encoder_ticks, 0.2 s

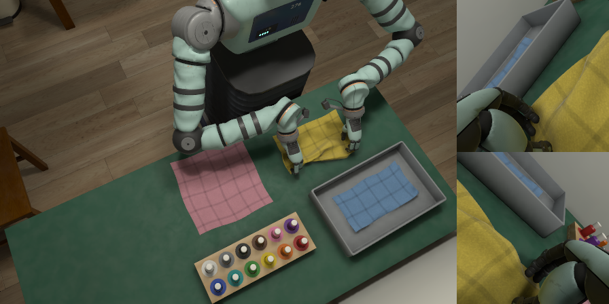R joints 43 34 -61 121 51 -120 124, 411 -79 14, -1 1 -100, 99 -12 -1, 29, tips 13 20 105, 18 61 105, 3 63 105. L joints 41 45 -58 123 46 -98 99, 428 115 14, 0 0 -100, -99 12 0, 21, tips 13 -25 105, 18 -64 105, 4 -55 106. Torso joints 227. Base. Camera 684 -458 1152, -32 17 -93, 44 90 1
2539,2436,1353,3427,2633,677,3454,29,13,20,105,18,61,105,3,63,105,2517,2559,1390,3447,2573,934,3180,21,13,-25,105,18,-64,105,4,-55,106,227,0,0,2048

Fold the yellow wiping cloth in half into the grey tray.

2537,2436,1349,3423,2628,684,3452,0,18,60,85,17,33,94,3,49,101,2516,2558,1387,3442,2577,936,3177,19,13,-29,105,18,-65,105,3,-55,106,226,0,0,2048
